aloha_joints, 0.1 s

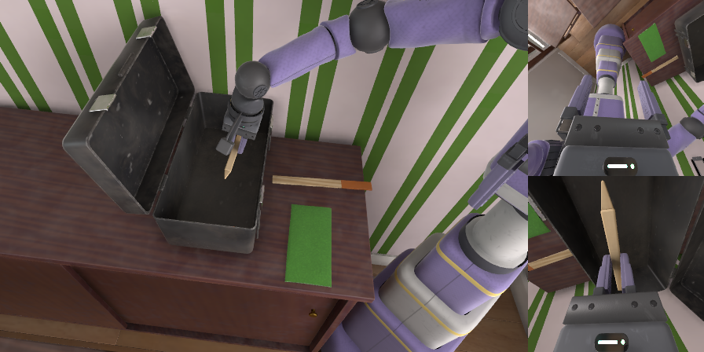R joints 16 65 -23 64 64 -64 -52, 302 -479 166, 13 -14 -98, 63 -75 19, 13. L joints 106 10 -76 85 -77 107 -100, 327 -27 473, 0 0 -100, 0 -100 0, 68. Torso joints 494. Camera 591 -60 707, -41 -46 -78, -78 63 4
[1.850, 0.168, -1.320, 1.491, -1.343, 1.873, -1.753, 1.00, 0.276, 1.135, -0.401, 1.125, 1.122, -1.112, -0.914, 0.19, 0.494]

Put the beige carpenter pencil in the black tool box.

[1.851, 0.168, -1.319, 1.494, -1.341, 1.873, -1.749, 1.00, 0.458, 1.041, -0.452, 0.949, 1.056, -1.132, -1.095, 0.00, 0.494]
